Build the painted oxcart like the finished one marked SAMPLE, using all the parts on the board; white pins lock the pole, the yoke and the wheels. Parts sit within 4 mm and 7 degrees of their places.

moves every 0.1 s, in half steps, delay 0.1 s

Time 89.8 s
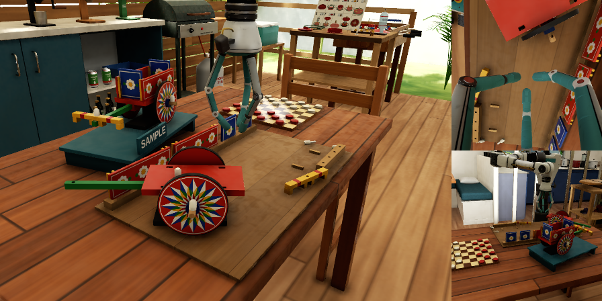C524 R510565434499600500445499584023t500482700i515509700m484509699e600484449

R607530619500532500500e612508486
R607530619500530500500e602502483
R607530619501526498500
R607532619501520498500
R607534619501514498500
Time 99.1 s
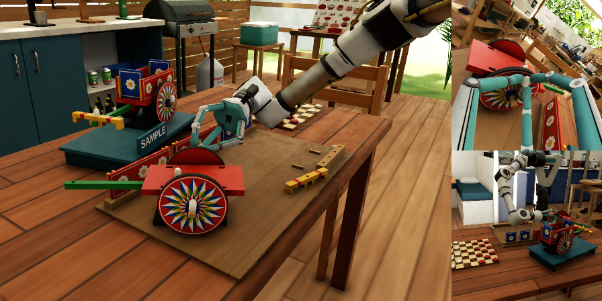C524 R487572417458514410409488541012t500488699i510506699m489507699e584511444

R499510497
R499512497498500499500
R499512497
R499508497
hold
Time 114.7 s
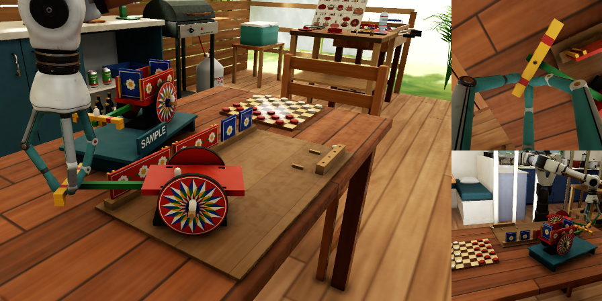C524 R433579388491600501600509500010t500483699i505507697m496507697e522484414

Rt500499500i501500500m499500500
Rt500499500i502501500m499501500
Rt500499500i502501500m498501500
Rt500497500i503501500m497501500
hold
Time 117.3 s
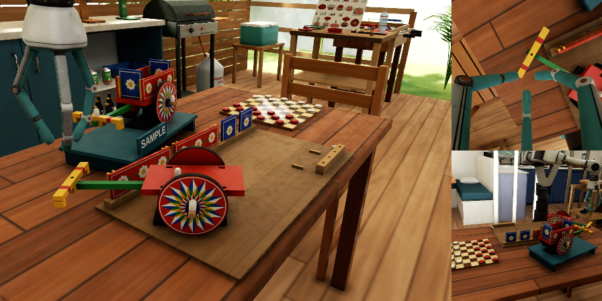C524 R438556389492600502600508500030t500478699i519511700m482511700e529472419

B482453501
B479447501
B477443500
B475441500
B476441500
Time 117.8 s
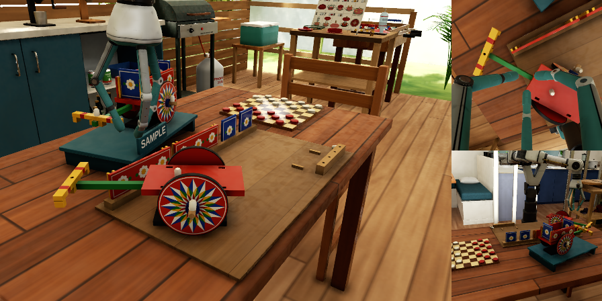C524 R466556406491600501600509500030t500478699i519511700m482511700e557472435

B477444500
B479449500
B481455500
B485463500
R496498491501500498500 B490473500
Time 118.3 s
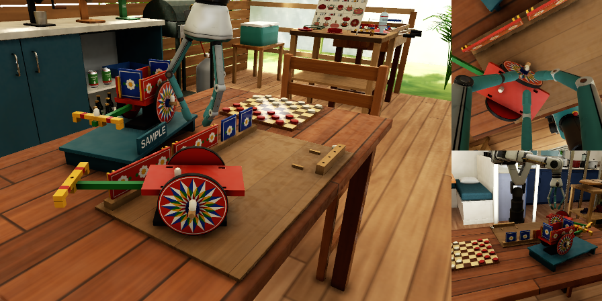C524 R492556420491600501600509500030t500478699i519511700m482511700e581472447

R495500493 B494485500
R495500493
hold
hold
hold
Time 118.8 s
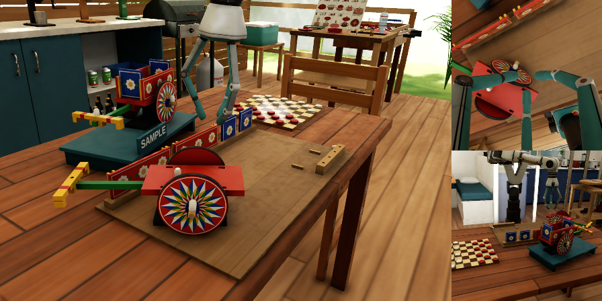C524 R494556421492600501600508500030t500478699i519511700m482511700e584472448

hold
R517498510t500501500i498499500m502499500 B500500500
R528500519500504500500t500504500i496498500m503498500
R552508534498514499500t500504500i497498500
R572514551498528499500t500504499i494497498m506497498
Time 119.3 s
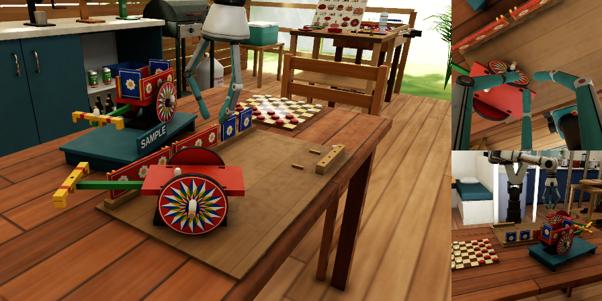C524 R498557424492600501600508498024t500481699i515509700m484509700e588472452

R598524570497546498500t500501500i499500500m501500500
R614530582495562497500i501501500
R624534590493572496500i502501501m498501501
R629536593493578496500
R629538593494580494500e617506565
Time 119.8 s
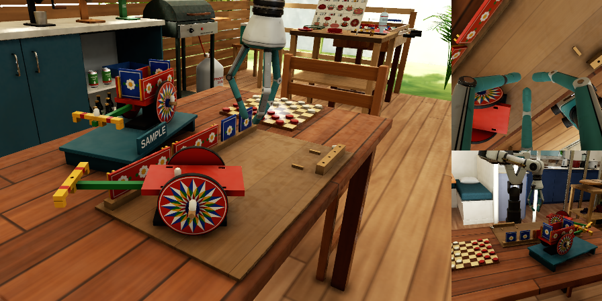C524 R521563441493600501590506457022t500482699i515509699m485509699e608472469

R630538591496580495500
R629538593496580495500
R629538593496580495500
R629538593496580495500
R629540593497580494500e619512527
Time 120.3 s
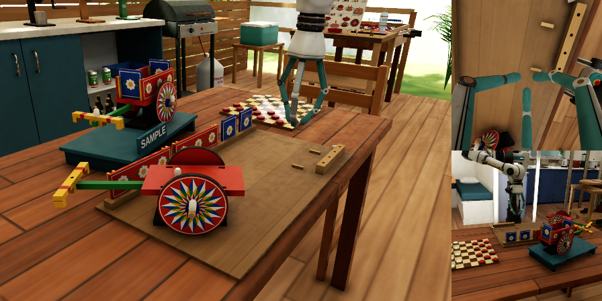C524 R548571461496600500552502415022t500482699i515509700m485509699e634474479

R627544592499580495500
R622546589499578495500
R610552577500566496500
R596556566500550496500
R566552545499532497500
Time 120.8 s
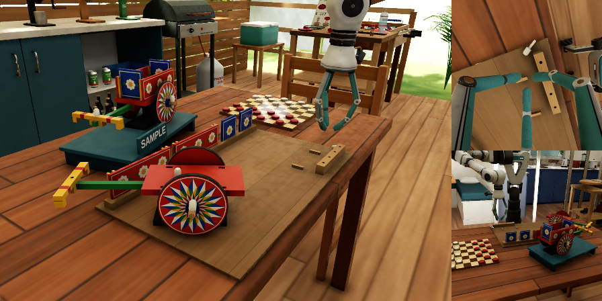C524 R572582479499600500503500400022t500482699i515509700m485509699e656478482

R541542526
R519526511
hold
hold
hold
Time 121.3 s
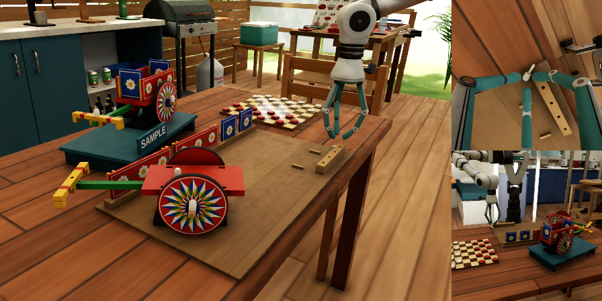C524 R577588483500600499496499400022t500482699i515509700m485509699e660481482

hold
hold
hold
R500496500
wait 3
R497508494
R493522489503500499500
R493534489
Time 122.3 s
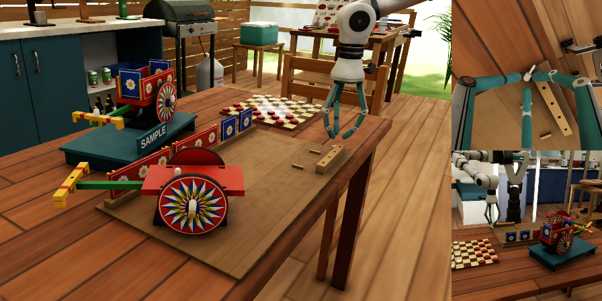C524 R577589483500600499496499400022t500482699i515509700m485509699e659481482

R496538491
R500536496
R499530497
R499518497
hold
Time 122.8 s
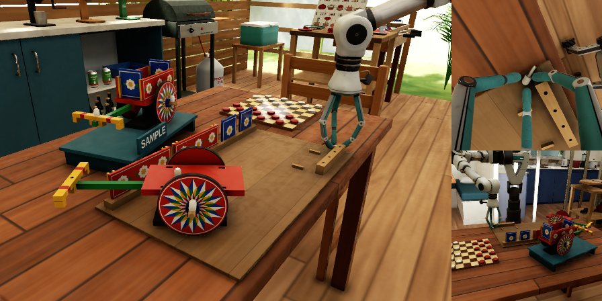C524 R576596482500600500496500400022t500482699i515509700m485509699e656485482

hold
Rt500502500i498499500m502499500
R501500498t500504500i496498500m504498500
Rt500504500
Rt500501500i499500500m500500501
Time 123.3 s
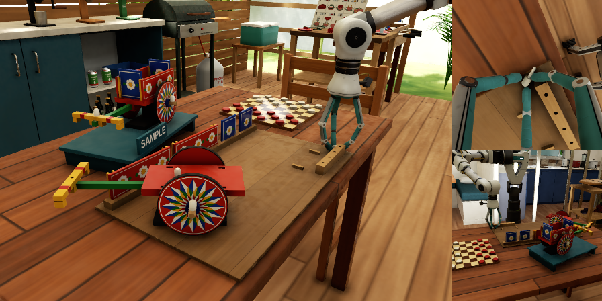C524 R576597482500600500496500400016t500485699i513507699m488507699e656485482

Rt500504498i495497498m505497498
Rt500507498i491495497m508495497
Rt500506498i492495497m508495497
R501492498
R501486498
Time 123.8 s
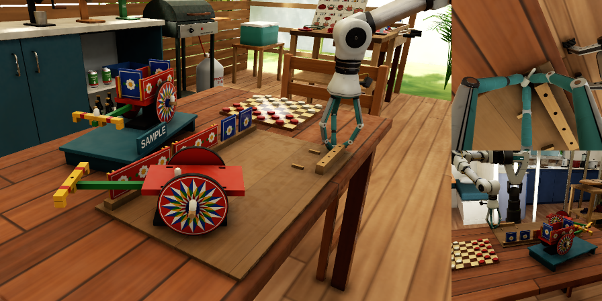C524 R576597482500600500496500400012t500487699i510506699m489506699e656485482

hold
R500488496m507496498
hold
hold
hold
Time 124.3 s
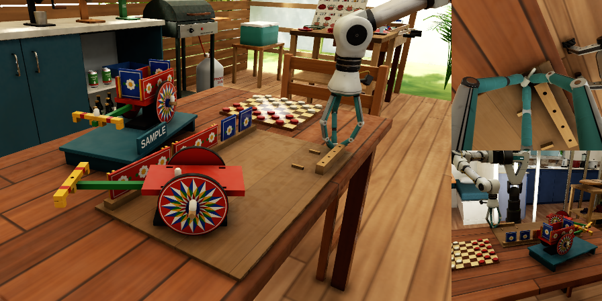C524 R576595482500600500496500400012t500487699i510506699m489506699e657484482

R501486498
R500472496499500502500e504486500
R493460480499498509500e523486500
R484452459497496521500e545486498
R476448433495494541500
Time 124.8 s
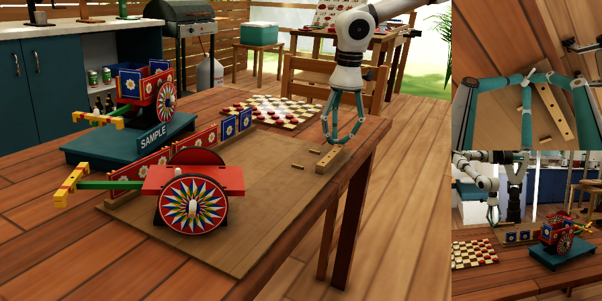C524 R575590479496600500497500400012t500487699i512504699m491506699e660482482

R469446413493492561500t500505499i493499498m504496498
R467448400493492572500i493498498m506496498
R462448393492492574500i493497498
R457460390495494557500t500505498m507496497
R456474396496496535500
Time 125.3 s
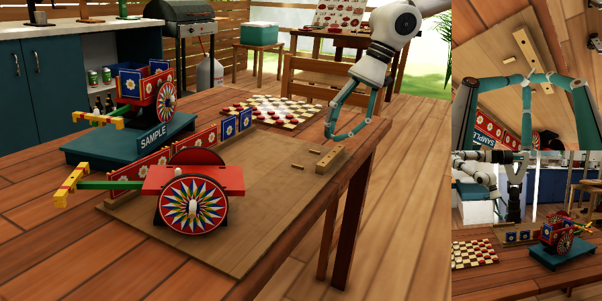C524 R565580460453588495504496400012t500487699i510506699m490506699e680484479

R465498420e474504506
R476512449
R489514475499498502500
R497508489
hold
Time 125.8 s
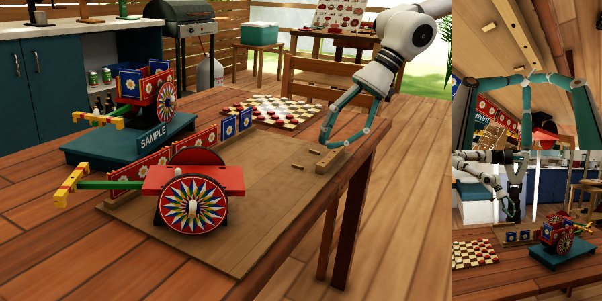C524 R560580450447585493505495400012t500487698i511506699m490506699e676485480

hold
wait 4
R501500498
hold
hold
hold
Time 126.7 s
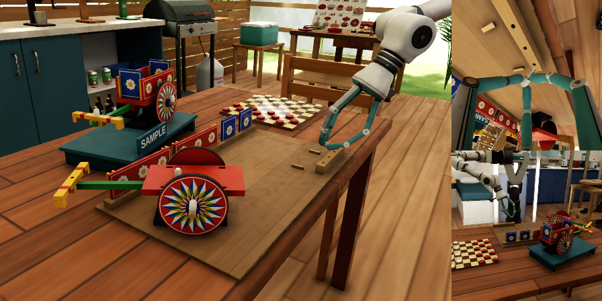C524 R560581450447585493506495400012t500487698i511506699m490506699e676485480

R502500497500500507500
R502502497500502516500m506495497
R505510496496502535500
R507514495494502550500
R509514496494500550500
R509510496497500542500
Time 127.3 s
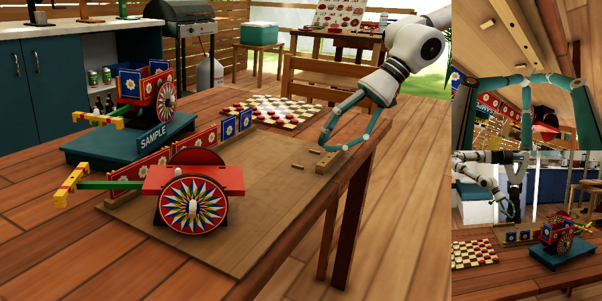C524 R559582450432572492506494400012t500487698i510506699m489506699e686490477

R506508494496500535500
R502510492498500531500
R502510492496500530500
R503510490496500530500
R502510492495500532500e531550478
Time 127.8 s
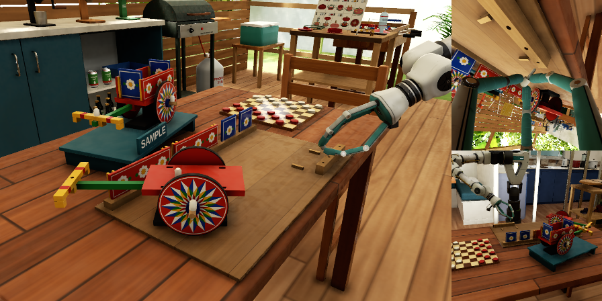C524 R559583450417555490508493401012t500487698i510506699m489506699e692495475

R504512493496502535500e524554479
R504514493498502536500e514552483
R505514496498502536500e503546488
R501510498498502531500
R502508497498502524500
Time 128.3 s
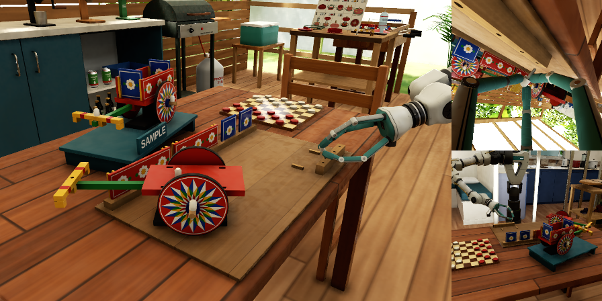C524 R559585449406532489509492401012t500487698i510506699m489506699e696507471

hold
R500500496500500507500
Ri494495497m507496498
hold
hold
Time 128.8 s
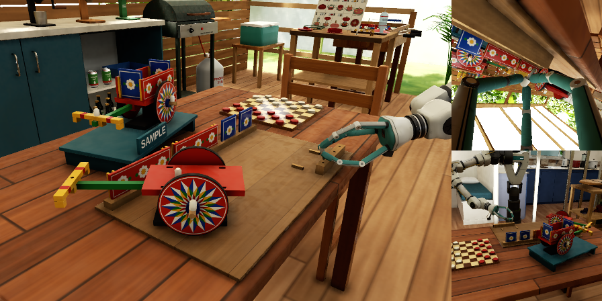C524 R559585449403523489509493401012t500487698i510506699m489506699e695509470

hold
R502502497
R502506497
R502508497
R499506497499500502500
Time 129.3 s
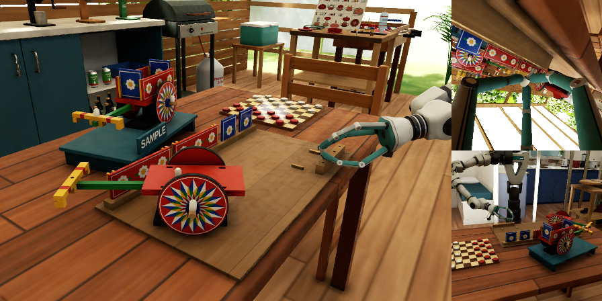C524 R559586449403523489509493401012t500487698i511505698m490506699e695510470

R499504497
hold
R501502498
hold
Rt500505499i493497498m506495497
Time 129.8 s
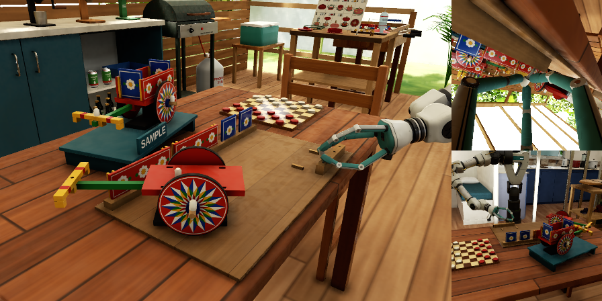C524 R559587449403522489510492401012t500487698i511505698m490506699e694510470

R500500496
R500500496
R500502496
hold
R502504497
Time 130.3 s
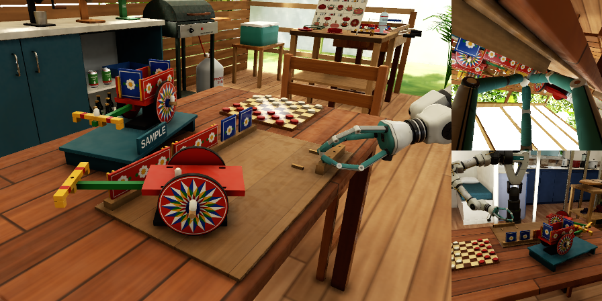C524 R559587449403522489510492401012t500487699i510506699m489505699e694511470

hold
hold
hold
hold
Rt500503499i497498499m504498499
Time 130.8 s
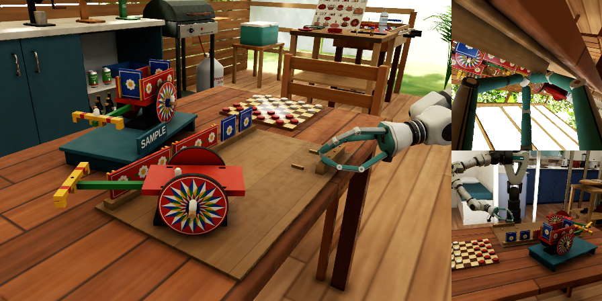C524 R559588449403522489510492401012t500487699i510506699m489505699e694511470

Rt500501500i499500500m501500500
Rt500499500i501500500m499500500
Rt500498500i501501500m499500500
hold
R499498497
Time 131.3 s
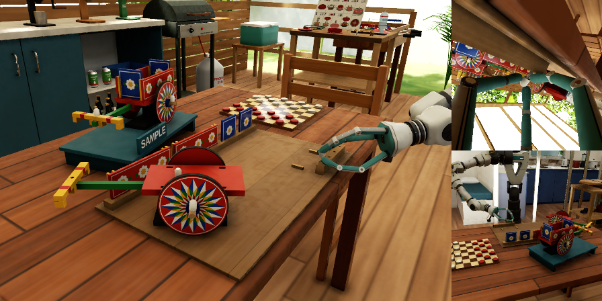C524 R559588449403522489510492401015t500485699i511507699m488506699e694511470

Rt500498500i502501500m498501500
R500496496i503502500m497502500
R504496493
R505496491i504502500
R508496491i503501501
